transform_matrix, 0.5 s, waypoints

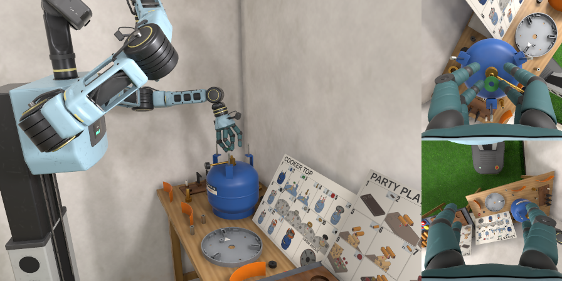R 281 48 1338, 0 0 -100, 0 100 0, 112, tips 19 -66 131, 19 66 131, -19 66 131, -19 -66 131. L 551 356 988, 24 -25 -94, -71 -70 0, 38, tips 19 27 131, 19 -27 131, -19 -21 132, -19 20 132. Base. Camera 371 -1014 1466, 7 95 -31, 99 -9 -5
right matrix: -1.000 0.000 -0.002 0.281 0.000 1.000 -0.002 0.048 0.002 -0.002 -1.000 1.338; gripper: 0.112; thumb: 0.019 -0.066 0.131; index: 0.019 0.066 0.131; middle: -0.019 0.066 0.131; ring: -0.019 -0.066 0.131
left matrix: 0.659 -0.712 0.244 0.551 -0.668 -0.703 -0.245 0.356 0.346 -0.001 -0.938 0.988; gripper: 0.038; thumb: 0.019 0.027 0.131; index: 0.019 -0.027 0.131; middle: -0.019 -0.021 0.132; ring: -0.019 0.020 0.132
base: 0.000 0.000 0.000

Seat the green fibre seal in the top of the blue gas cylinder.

right matrix: -1.000 0.000 -0.002 0.282 0.000 1.000 -0.002 0.048 0.002 -0.002 -1.000 1.338
left matrix: 0.662 -0.712 0.236 0.558 -0.671 -0.703 -0.238 0.348 0.335 -0.001 -0.942 0.963; middle: -0.019 -0.016 0.132; ring: -0.019 0.015 0.131
